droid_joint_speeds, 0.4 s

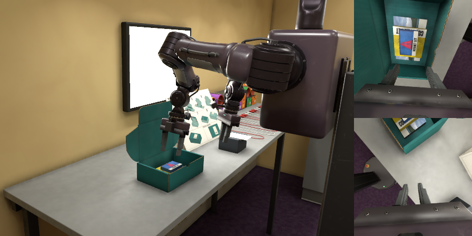R joints 92 65 -109 120 -64 -9 82, 411 -227 1056, 12 13 -98, 87 -49 3, 24. L joints 97 -5 -122 69 -76 14 73, 508 26 1047, 0 24 -97, -100 -1 0, 67. Torso joints 916. Base. Camera -175 902 1474, 58 -77 -25, -80 -61 3

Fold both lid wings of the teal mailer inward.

[0.24, -0.27, 0.00, -0.30, -0.14, 0.38, -1.57, 0.74, 0.45, 0.50, -0.20, 0.69, 0.36, 0.09, -1.45, 0.47, -0.007, 0.000, 0.000, 0.000]
